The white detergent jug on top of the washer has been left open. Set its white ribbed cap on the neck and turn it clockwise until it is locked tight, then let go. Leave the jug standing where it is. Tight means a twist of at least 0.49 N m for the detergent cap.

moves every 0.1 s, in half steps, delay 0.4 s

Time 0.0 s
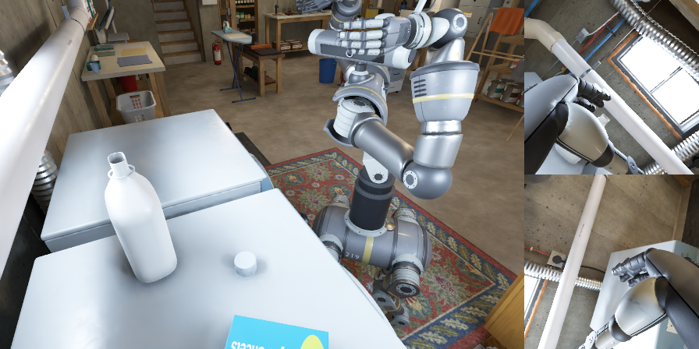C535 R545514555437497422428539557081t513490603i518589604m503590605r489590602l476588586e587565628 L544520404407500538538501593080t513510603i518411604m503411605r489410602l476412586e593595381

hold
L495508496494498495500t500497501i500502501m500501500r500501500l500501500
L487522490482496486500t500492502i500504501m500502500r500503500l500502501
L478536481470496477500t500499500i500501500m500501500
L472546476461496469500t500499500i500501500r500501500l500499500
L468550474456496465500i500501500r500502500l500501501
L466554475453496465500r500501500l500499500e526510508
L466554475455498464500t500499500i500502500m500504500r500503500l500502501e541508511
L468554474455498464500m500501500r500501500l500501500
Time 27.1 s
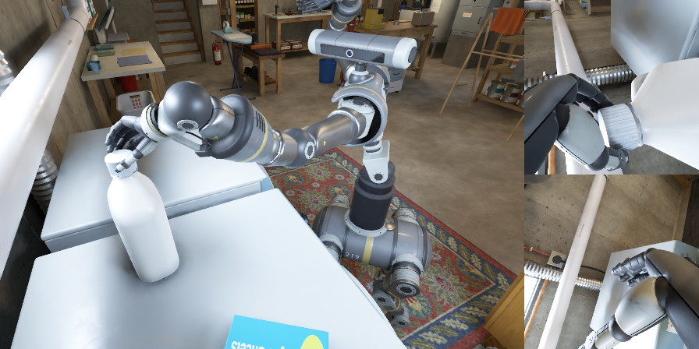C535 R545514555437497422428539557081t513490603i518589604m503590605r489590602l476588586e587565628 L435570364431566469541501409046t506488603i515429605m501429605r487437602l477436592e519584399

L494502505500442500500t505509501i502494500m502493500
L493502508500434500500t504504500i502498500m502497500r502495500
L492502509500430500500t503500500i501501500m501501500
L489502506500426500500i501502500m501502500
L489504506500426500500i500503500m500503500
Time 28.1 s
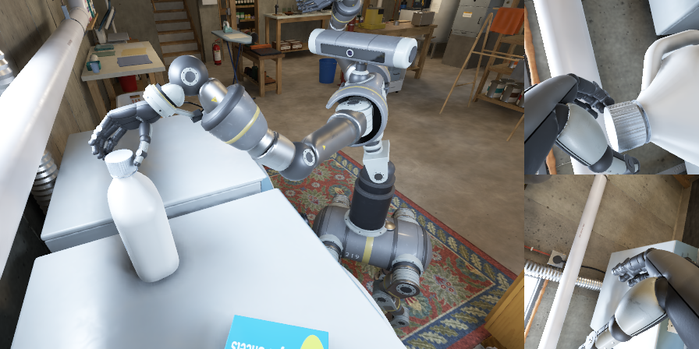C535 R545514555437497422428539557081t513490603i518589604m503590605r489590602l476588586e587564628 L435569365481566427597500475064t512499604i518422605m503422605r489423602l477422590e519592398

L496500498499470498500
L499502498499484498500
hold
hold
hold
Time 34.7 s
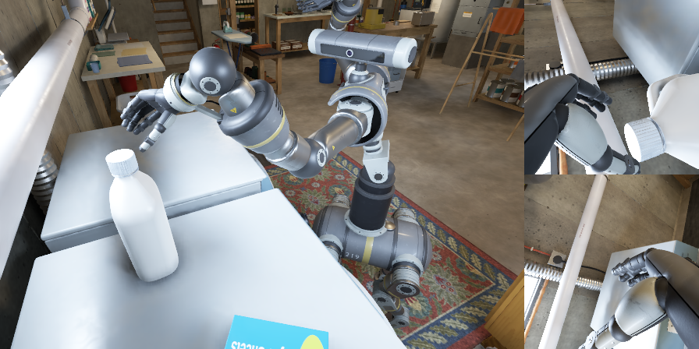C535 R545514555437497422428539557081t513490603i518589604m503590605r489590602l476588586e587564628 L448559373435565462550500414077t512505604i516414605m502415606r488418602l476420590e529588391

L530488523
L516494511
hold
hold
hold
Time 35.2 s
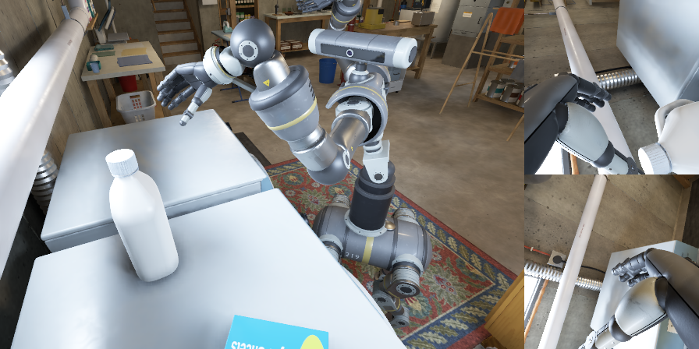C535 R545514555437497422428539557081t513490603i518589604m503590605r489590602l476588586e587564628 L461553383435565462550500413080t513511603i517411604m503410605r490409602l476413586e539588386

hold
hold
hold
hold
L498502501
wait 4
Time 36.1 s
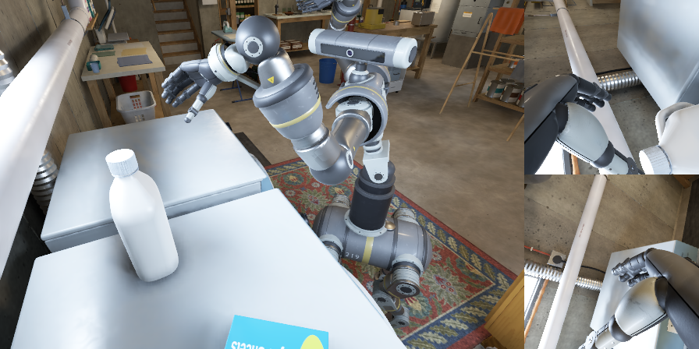C535 R545514555437497422428539557081t513490603i518589604m503590605r489590602l476588586e587565628 L462553383435566462550500413080t513511603i517411604m503410605r490409602l476412586e540587385

hold
hold
hold
hold
hold
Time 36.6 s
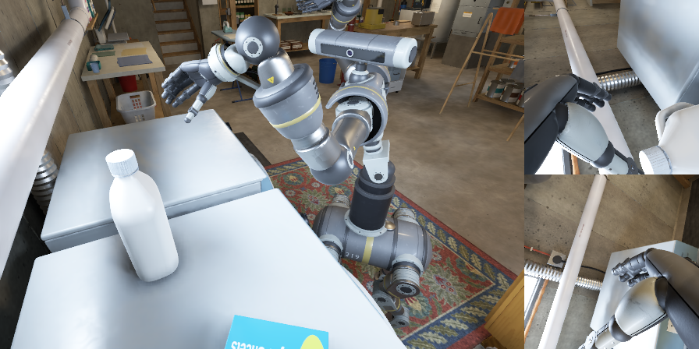C535 R545514555437497422428539557081t513490603i518589604m503590605r489590602l476588586e587565628 L462553383435566462550500413080t513511603i517411604m503410605r490409602l476412586e540587385

hold
hold
hold
hold
hold
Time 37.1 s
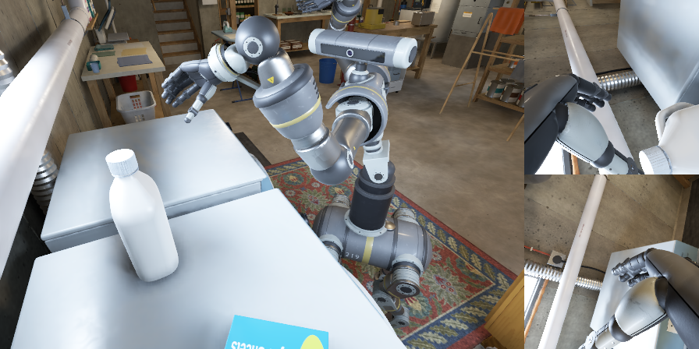C535 R545514555437497422428539557081t513490603i518589604m503590605r489590602l476588586e587565628 L462553383435566462550500413080t513511603i517411604m503410605r490409602l476412586e540587385

done
